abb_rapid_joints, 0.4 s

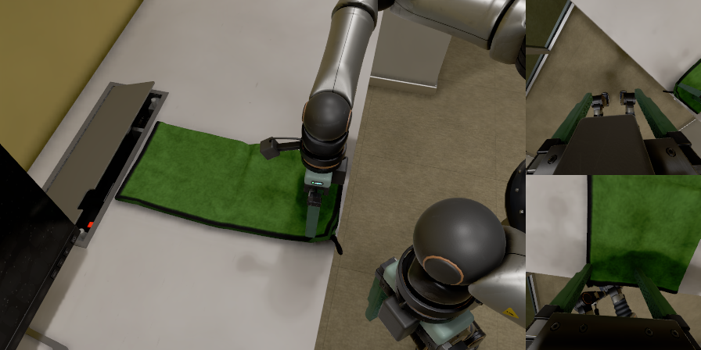R joints 80 72 -90 116 -97 82 85, 376 -323 36, 1 1 -100, -66 -75 -2, 80. L joints 105 1 -89 64 103 -98 65, 473 -31 213, 0 0 -100, 0 -100 0, 80. Torso joints 243. Camera 708 74 798, -30 -53 -79, -86 50 0
T_ROB_R: MoveAbsJ [79.8,72.5,-89.6,115.8,-96.8,82.1,85.3], vmax, fine, tool0;
T_ROB_R: g_MoveTo 80.0;
T_ROB_L: MoveAbsJ [105.3,0.6,-89.0,64.0,103.4,-97.7,64.5], vmax, fine, tool0;
T_ROB_L: g_MoveTo 80.0;
Set_torso [243.1];

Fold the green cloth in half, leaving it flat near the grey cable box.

T_ROB_R: MoveAbsJ [77.1,72.1,-90.8,114.6,-99.2,78.9,85.0], vmax, fine, tool0;
T_ROB_L: MoveAbsJ [105.3,0.3,-89.0,63.6,103.4,-97.8,64.4], vmax, fine, tool0;
